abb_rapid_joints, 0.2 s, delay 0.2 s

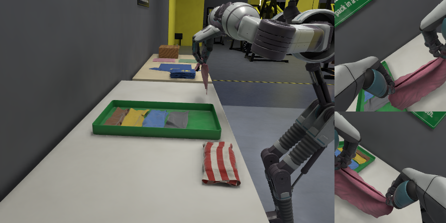R joints 116 45 -76 136 63 -97 83, 569 -65 259, 0 0 -100, 100 4 0, 0, tips 21 49 154, 30 65 155, 6 61 154. L joints 116 56 -75 138 64 -92 77, 570 137 258, 1 -1 -100, -100 4 -1, 0, tips 22 -48 154, 30 -65 155, 6 -60 154. Torso joints 451. Base. Camera 637 1586 465, 7 -95 -32, -100 -8 2
T_ROB_R: MoveAbsJ [115.9,45.2,-76.1,135.8,62.8,-96.9,83.3], vmax, fine, tool0;
T_ROB_R: g_MoveTo 0.0;
T_ROB_R: Set_thumb [21.4,49.0,154.2];
T_ROB_R: Set_index [30.3,65.3,155.3];
T_ROB_R: Set_middle [6.3,60.7,154.3];
T_ROB_L: MoveAbsJ [115.5,56.2,-75.4,138.2,63.7,-91.8,77.1], vmax, fine, tool0;
T_ROB_L: g_MoveTo 0.0;
T_ROB_L: Set_thumb [21.9,-47.8,154.3];
T_ROB_L: Set_index [29.6,-65.3,155.3];
T_ROB_L: Set_middle [6.2,-60.3,154.4];
Set_torso [451.1];
Set_base [0.0,0.0,0.0];

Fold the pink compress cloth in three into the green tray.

T_ROB_R: MoveAbsJ [116.9,33.2,-77.5,132.2,61.9,-101.6,90.3], vmax, fine, tool0;
T_ROB_R: Set_thumb [23.1,70.3,146.6];
T_ROB_R: Set_index [29.1,51.0,149.9];
T_ROB_R: Set_middle [6.6,55.5,151.6];
T_ROB_L: MoveAbsJ [113.5,68.7,-72.8,139.0,66.3,-85.8,67.4], vmax, fine, tool0;
T_ROB_L: Set_thumb [23.7,-69.6,146.8];
T_ROB_L: Set_index [29.2,-51.0,149.6];
T_ROB_L: Set_middle [6.7,-54.4,151.4];
Set_base [0.1,-0.1,0.0];
